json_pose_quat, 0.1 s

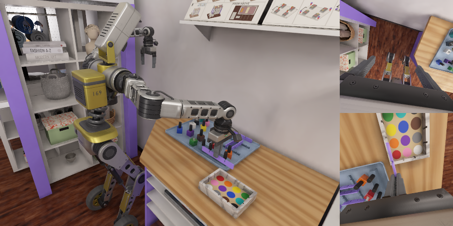R 189 -639 112, 0 1 -100, -100 4 0, 3. L 391 101 334, 0 0 -100, 0 -100 0, 110. Base. Camera -453 -981 628, 64 64 -43, 72 -69 5
{"right": {"position": [0.189, -0.639, 0.112], "rotation": [0.003, -0.693, 0.721, 0.001], "gripper": 0.003}, "left": {"position": [0.391, 0.101, 0.334], "rotation": [0.001, 1.000, 0.000, 0.000], "gripper": 0.110}, "base": [0.000, 0.000, 0.000]}

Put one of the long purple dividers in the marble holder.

{"right": {"position": [0.158, -0.679, 0.103], "rotation": [0.001, -0.693, 0.721, -0.001], "gripper": 0.000}}
